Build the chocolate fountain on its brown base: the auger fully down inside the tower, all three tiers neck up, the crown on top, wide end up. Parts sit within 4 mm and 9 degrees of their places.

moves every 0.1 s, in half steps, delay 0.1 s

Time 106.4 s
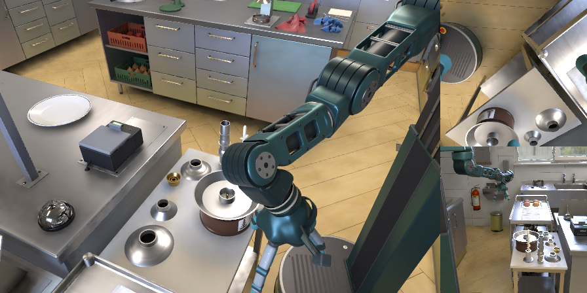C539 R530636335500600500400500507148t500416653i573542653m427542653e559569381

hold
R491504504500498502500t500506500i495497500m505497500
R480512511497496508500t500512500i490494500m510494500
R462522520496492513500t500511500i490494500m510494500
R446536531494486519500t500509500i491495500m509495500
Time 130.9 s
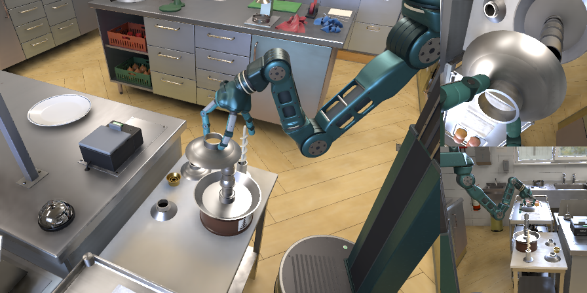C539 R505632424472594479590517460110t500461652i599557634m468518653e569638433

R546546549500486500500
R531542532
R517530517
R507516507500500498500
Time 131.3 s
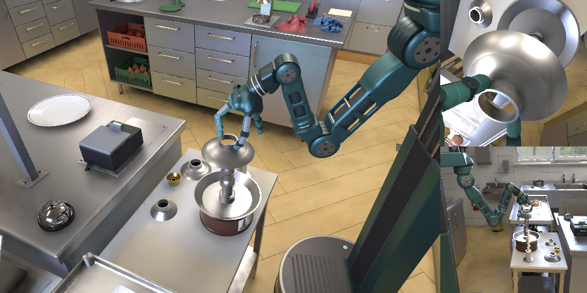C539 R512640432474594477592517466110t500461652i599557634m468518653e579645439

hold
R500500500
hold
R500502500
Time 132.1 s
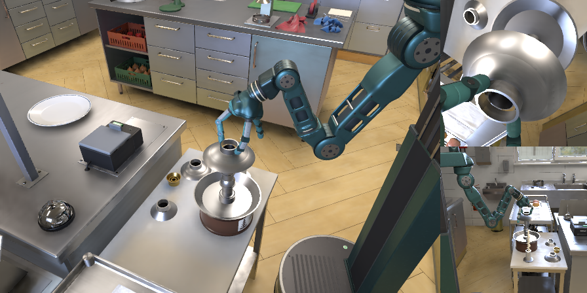C539 R512647432475594477592517466110t500461652i599557634m468518653e583647439

R500536500
R500536500
R500536500
R502536500500500502500
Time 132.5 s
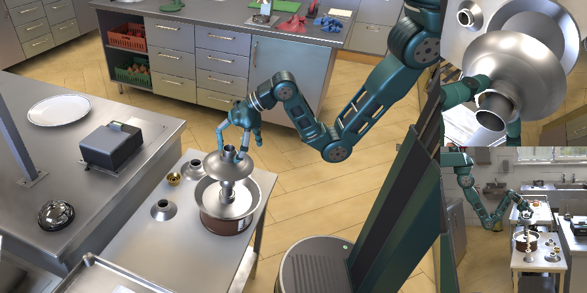C539 R512654432475594477592517466110t500461652i599557634m468518653e590649439

R502536500499500504500
R502536500497500506500
R502538500493500507500
R502538500492500509500
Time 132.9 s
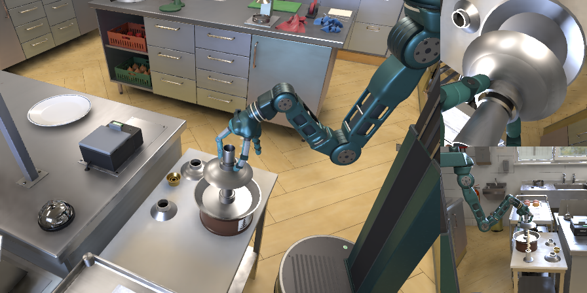C539 R513662432472592475592519466110t500461652i599557634m468518653e598652439

R500536502492502511500
R500536502492500511500
R502536500492500511500
R502534500492500509500
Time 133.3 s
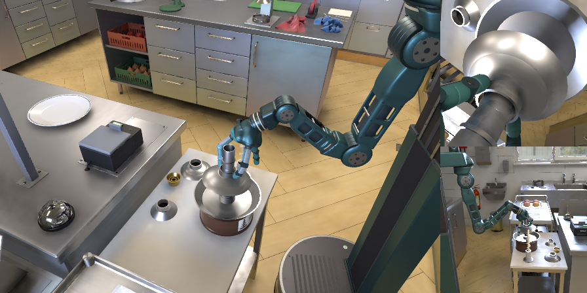C539 R512670432465588470590524464110t500461652i599557634m468518653e607654439

R502532500
R500528500
R500522500
R500518500
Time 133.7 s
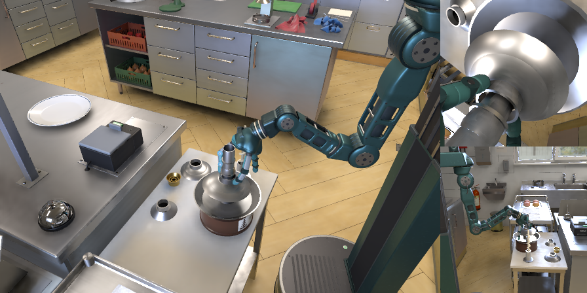C539 R512676432463587468590524464110t500461652i599557634m468518653e611654439

R500514500
R500510500
R500506500
hold
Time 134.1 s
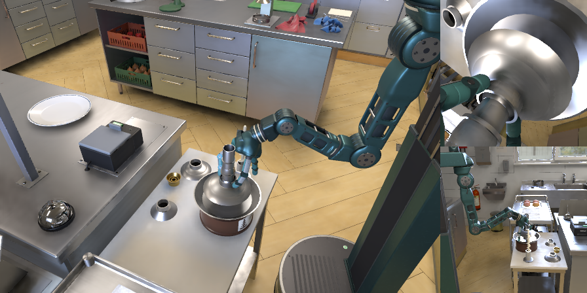C539 R512678432463587468590525464110t500461652i599557634m468518653e612654439

hold
Rt500482500m488507501
Rt500479501m487508502
Rt500477501
R500500500t500488499m489506500
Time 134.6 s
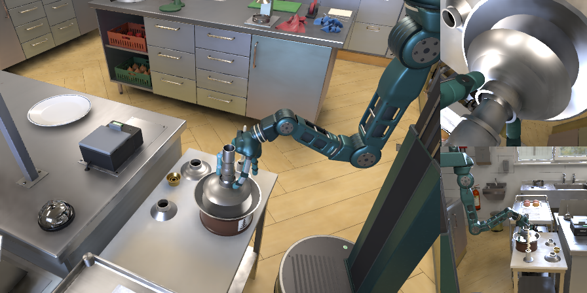C539 R512678432463587468590525464128t500445653i599557634m459524654e612654439

Rt500500499m492504498
Rt500505499m496503498
Rt500507500
Rt500507499
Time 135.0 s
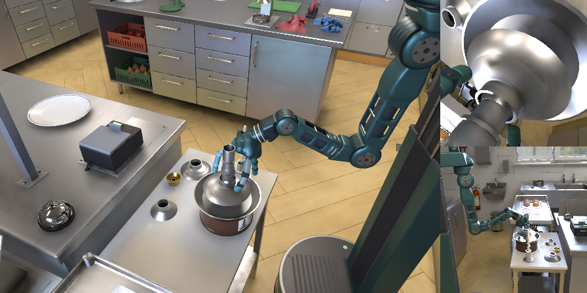C539 R512678432463587468590525464135t500443652i599557634m451528653e612654439

Rt500506499
Rt500505499
Rt500503499
hold
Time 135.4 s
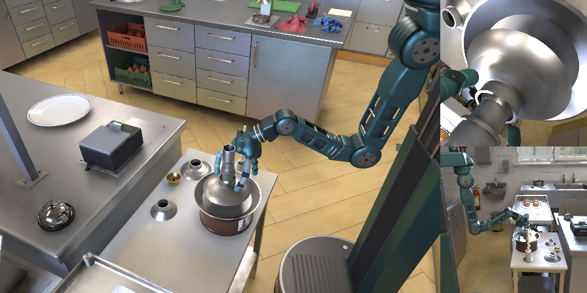C539 R512678432463587468590525464131t500449651i599557634m451528653e612654439

R500498500t500484502i475485518m502499500
R500486500t500489502i467481519m507496500
R502474502t500497501i467481515m510494500
R512462510500502500500t500503500m509495500
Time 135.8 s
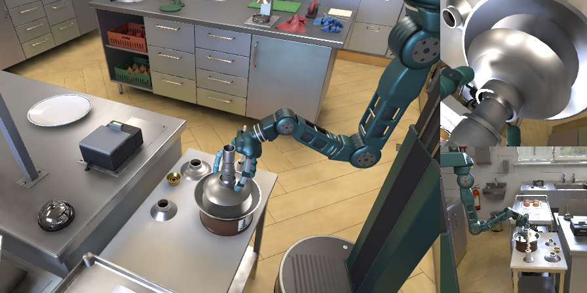C539 R512676432463587468590525464117t500438653i575544650m455526653e611654439

R523454520500504498500t500502500i488493501m504497500
R530442536503510494500i489494500m503498500
R527430552508516491500t500502500i489494500
R513428563508522487500t500506500i489494500
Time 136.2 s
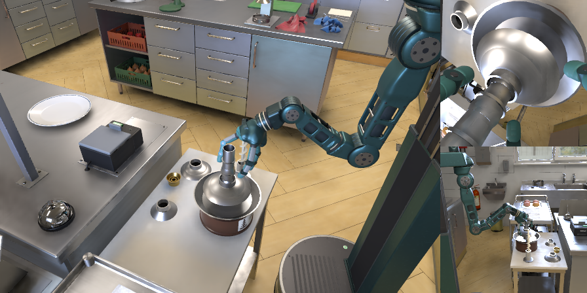C539 R518663440463589473588523458094t500442653i556532652m462522653e608654440

R493434570509526485500t500509500i489494500
R470444576509528483500t500509500i489494500
R454454577509530481500t500510500i489494500
R444468575509530481500t500505500i495497500
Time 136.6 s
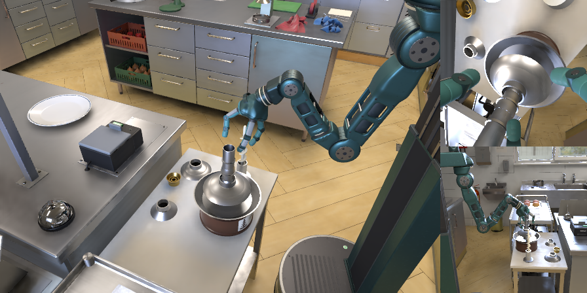C539 R515652454469594484581518444079t500451653i545526652m462522653e588648445

R438480572507530481500t500504500i496498500
R435494569507530481500t500502499i498499500m502499499
R433508567507530481500t500506499i492496499m508496498
R430530561506530481500t500501500i499500500m500500499
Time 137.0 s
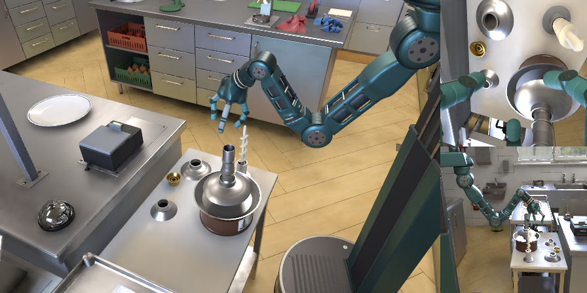C539 R501649469480598495569510428071t500457652i540523652m463521652e570638450

R429548556503530482500t500499500i499499500m498501500
R433564547503528484500
R438574540502526486500
R448578527502520488500
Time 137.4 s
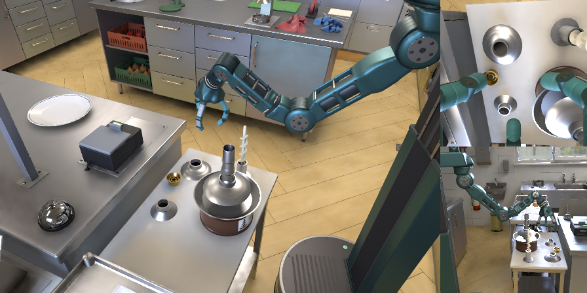C539 R487660481494600499552502415069t500457652i538522652m463521652e558627453

R456572518501516492500
R470556511501508496500
R481538505
R490520500502502502500
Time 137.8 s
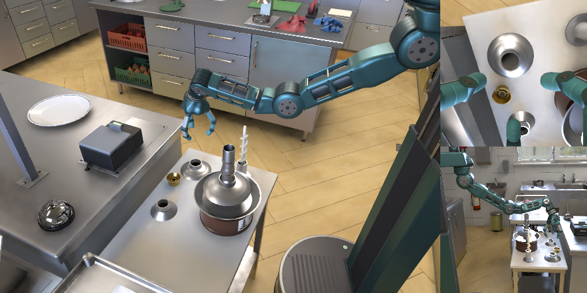C539 R479673485501600500544499410070t500457652i538522652m463521652e551618455

R496506499
R500500500500500500500
hold
hold
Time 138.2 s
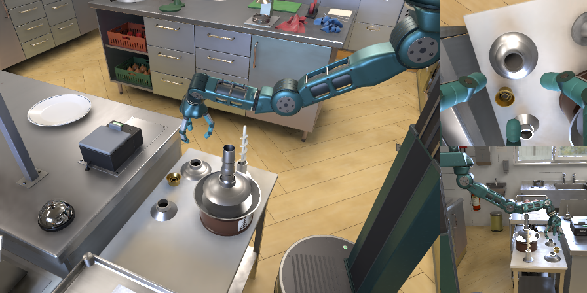C539 R479675485500600500543500410070t500457652i538522652m463521652e550617455

R500502500
R500510500e502510498
R500522498e502524500
R500538498e502538500
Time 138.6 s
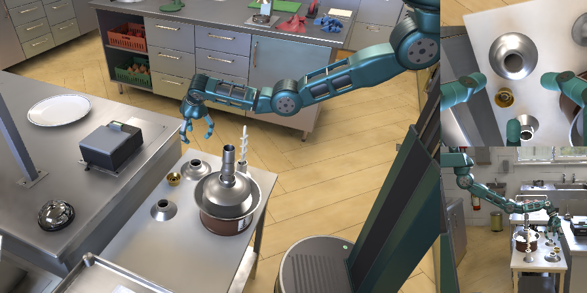C539 R479678485500600500543500410070t500457652i538522652m463521652e550619455

R498550500e500544500
R500556500e500546500
R500548502e502544500
R500544500e502544500
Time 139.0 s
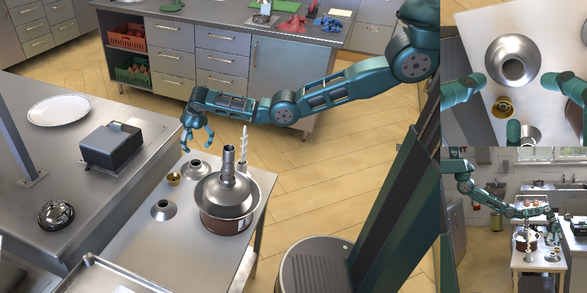C539 R479690485500600500543500410070t500457652i538522652m463521652e550629455

R500544500e500544500
R500542500e500544500
R500538500e500544500
R500532500e502544500
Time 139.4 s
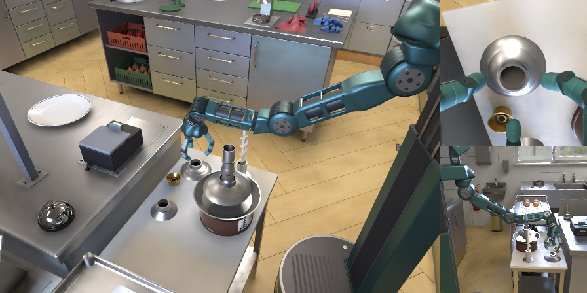C539 R479697485500600500543500410070t500457652i538522652m463521652e550638455

R500518500e502530500
hold
hold
hold
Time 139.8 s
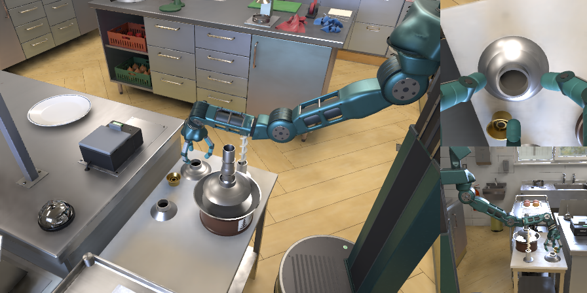C539 R478700485500600500543500410070t500457652i538522652m463521652e550642455

hold
R500504500
R500516500t500505500i496498500m504498500
R500528500
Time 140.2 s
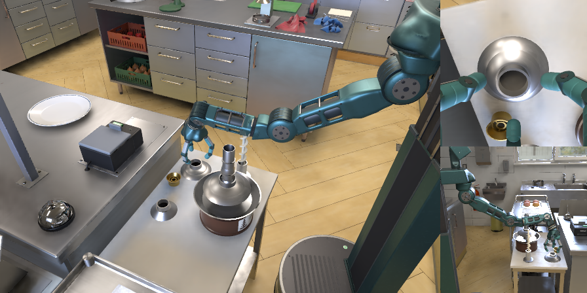C539 R479701485500600500543500410069t500457652i537521652m463521652e550642455

R500536498i496498500
R500536498t500505500i496498500m504498500
R500530500i496498500
R500522500t500505500i496498500m503498500
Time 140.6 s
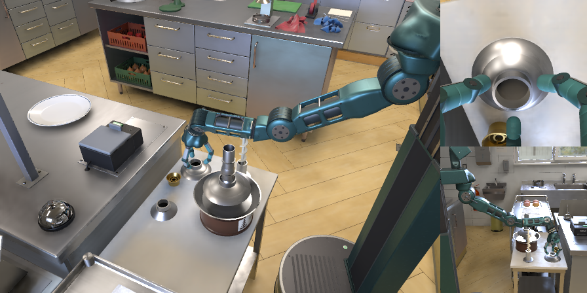C539 R479708485500600500543500410057t500464652i532519652m468518652e550641455

R500512500t500504500i496498500m503498500
R500504500t500504500i496498500m503498500
Rt500504500i496498500m503498500
Rt500504500i496498500m503498500
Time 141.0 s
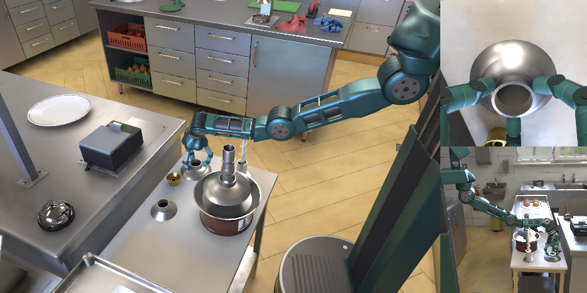C539 R479710485500600500543500410048t500469652i528516652m471516652e550641455

Rt500504500i496498500m503498500
Rt500502499i497498499
Rt500506498i492495497m507496498
Rt500510496i487493494m513493495
R500498500t500511496i486492494m513492494
R500486500m513493495
R500468500i487493495
R502444500
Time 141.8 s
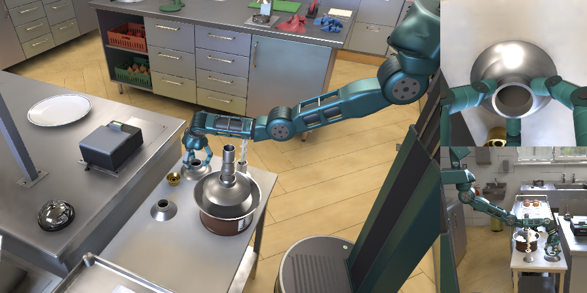C539 R479708485500600500543500410044t500471652i526515652m473516652e550642455

R504426501
R506410499
R508400499
R510398500500498500500
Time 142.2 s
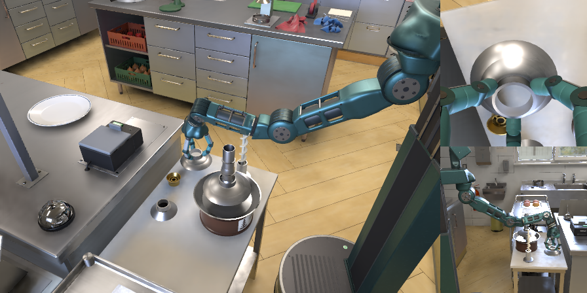C539 R480691485500600500543500410044t500471652i526515652m473516652e551643455

R512398500
R512398500
R512398500
R512398500
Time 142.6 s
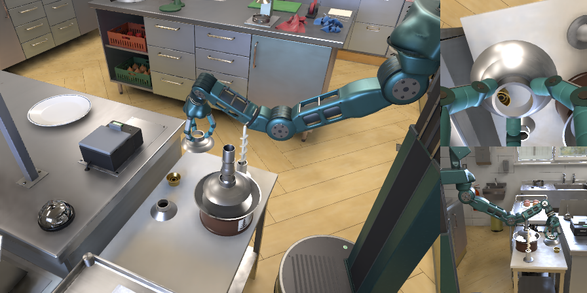C539 R482669485499600500544500410044t500471652i526515652m473516652e548638456

R513400498498498498500
R513398498
R512400500
R512408500
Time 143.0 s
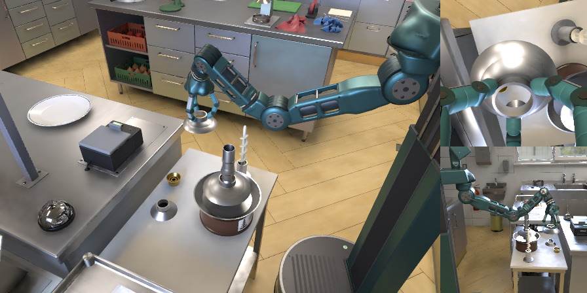C539 R485647485500600500545500411044t500471652i526515652m473516652e543628457

R510422500
R506442499
R504462501
R502482500
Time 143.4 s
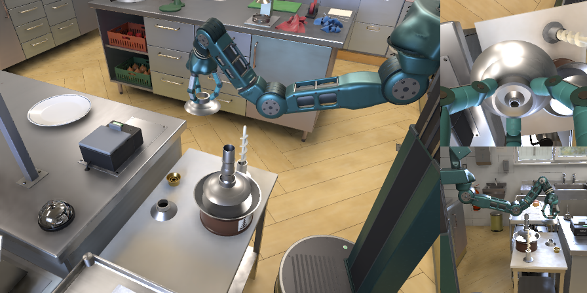C539 R487632485500600500545499411044t500471652i526515652m473516652e540620458

hold
hold
B499500501
B495500509
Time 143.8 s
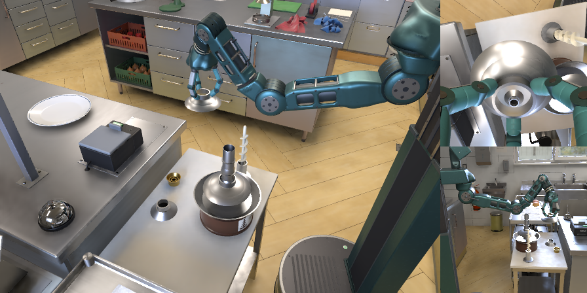C539 R487631485500600500545499411044t500471652i526515652m473516652e540619458

B487500524
R503498496 B477499542
R505494495502498502500 B469498556
R507494493 B465498565
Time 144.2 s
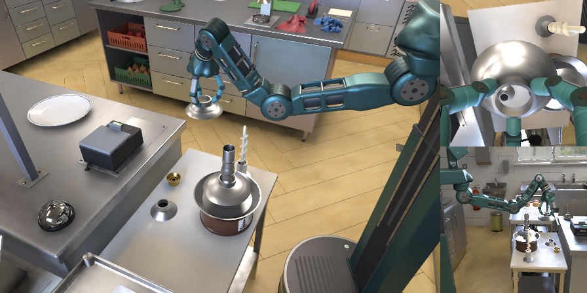C539 R491631467500600500555499416044t500471652i526515652m473516652e547620447

B463498567
B463498565
B467498559
B474499548
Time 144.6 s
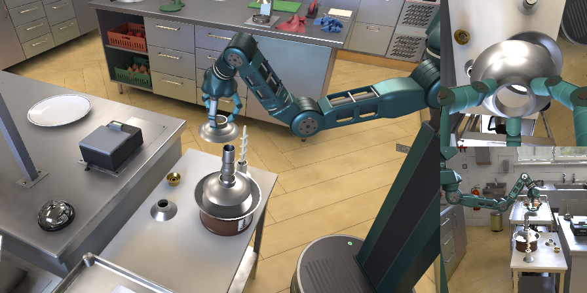C539 R504631438500600500570500429044t500471652i526515652m473516652e563620429

R498500502 B482499532
B491500514
R495502505
hold
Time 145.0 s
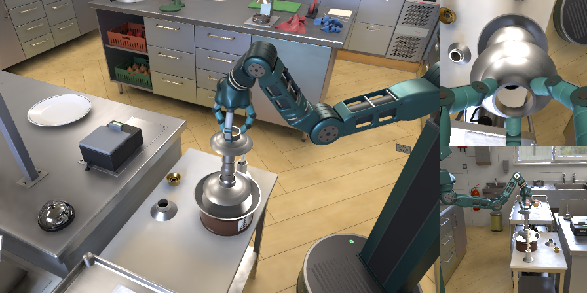C539 R509630430499600500575501433044t500471652i526515652m473516652e568620424

hold
hold
hold
R499506492
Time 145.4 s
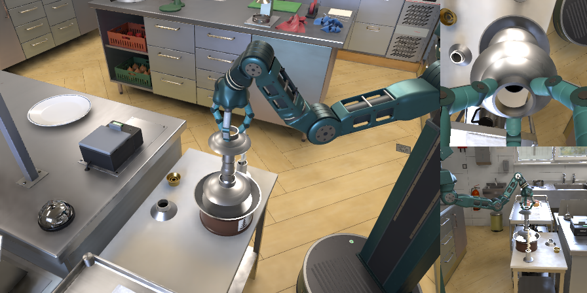C539 R509631431500600500574500433044t500471652i526515652m473516652e568620425

R494516487
R494526491
R497528495
R500528498
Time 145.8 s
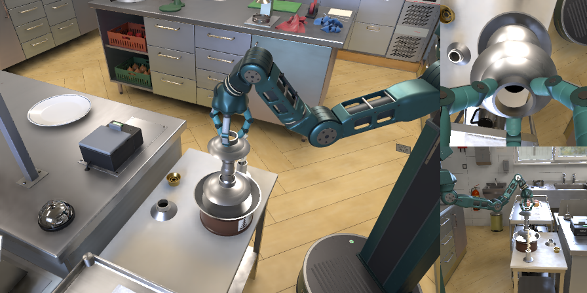C539 R508636429500600500574500433044t500471652i526515652m473516652e569623424

R502528500
R500528500
R500530500
R500530500
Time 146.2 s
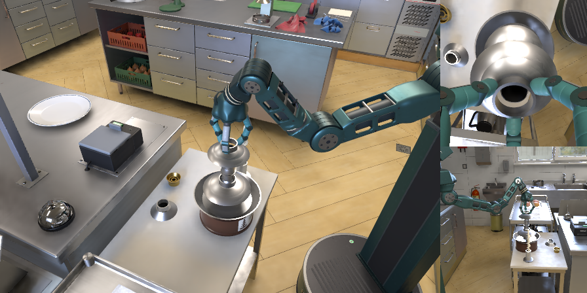C539 R508642429500600500574500433044t500471652i526515652m473516652e571627424

R500530500
R500530500
R500530500
R500530500
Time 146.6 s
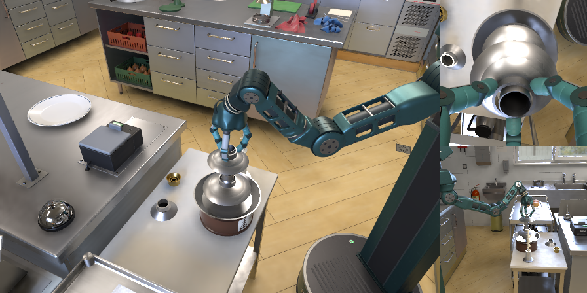C539 R508649429500600500574500433044t500471652i526515652m473516652e573631424

R500528500
R500528500
R500528500
R500530500
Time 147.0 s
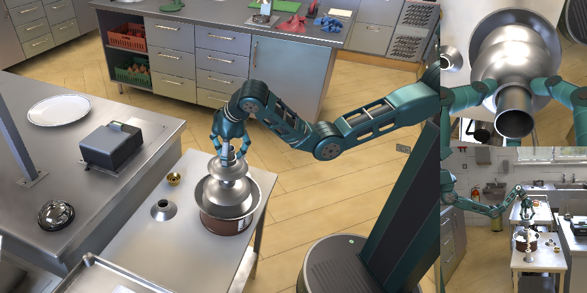C539 R508656429500600500574500433044t500471652i526515652m473516652e575635424

R500528500
R500524500
R500520500
R500516500
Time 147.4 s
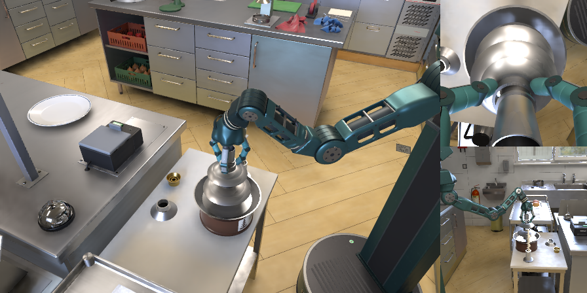C539 R508661429500600500574500433044t500471652i526515652m473516652e576638425

R500514500
R500512500
R500510500
hold
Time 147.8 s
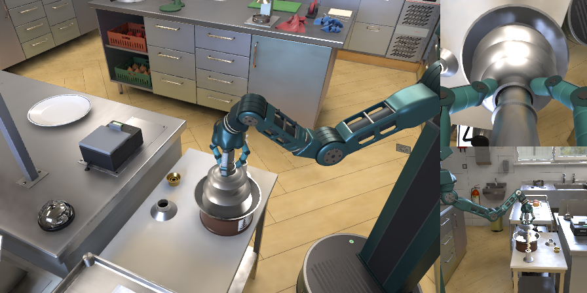C539 R508663429500600500574500433044t500471652i526515652m473516652e577639425

hold
R500502498500502500500t500507498i490495497m510494497
Rt500502499i497498499m503498499
R500502500500502498500t500499500i501500500m499500500
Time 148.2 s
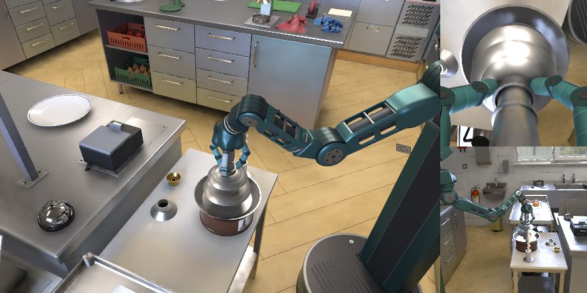C539 R508663429500600500574500433045t500470652i527516652m473516652e577639425

Rt500499500m499501500
R498502500t500498500i501501500m498501500
R498498500t500498500i502501500m498501500
R500484500500498502500t500494500i505503500m495503500
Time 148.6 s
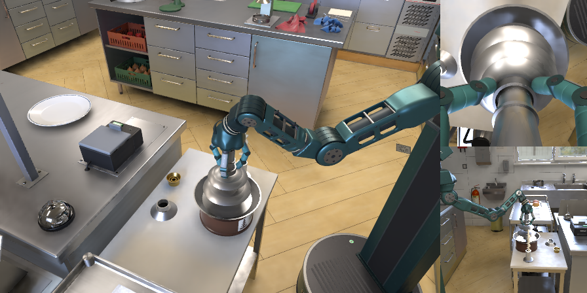C539 R508663429501600500573500432049t500468652i529517652m471517652e577639425

R500466500t500492500i508504500m494503500
R500444500500498500500i506503500
R500426500t500496500
R500418500
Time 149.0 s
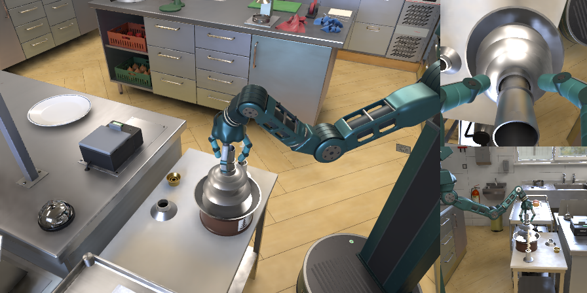C539 R508652429500600500574500433064t500460652i535520652m465520652e574633424

R502422500
R502440500
R500460500
R500482500
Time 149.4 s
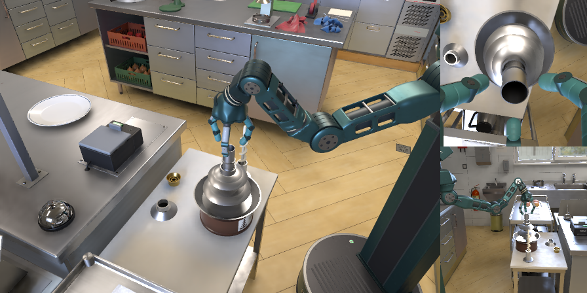C539 R508639429500600500574500433064t500460652i535520652m465520652e570625424

hold
R500500500
hold
B501500500
B507500501
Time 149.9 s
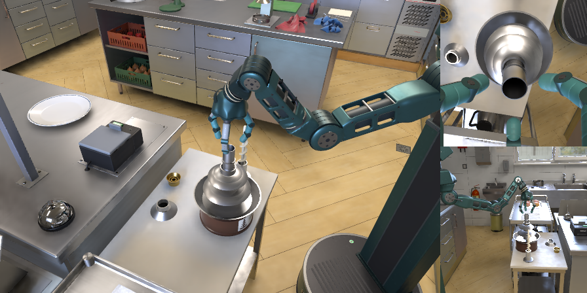C539 R508638429500600500574500433064t500460652i535520652m465520652e570625424

B519500503
B534500505
B546500506
B555500507
